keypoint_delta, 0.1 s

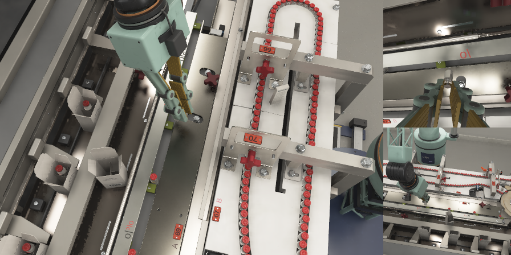R -5 663 366, 27 93 -24, 50 8 86, 13. Camera 709, 2 90 43, 100 -3 0

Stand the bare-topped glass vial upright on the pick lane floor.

R483512510528483484527482474
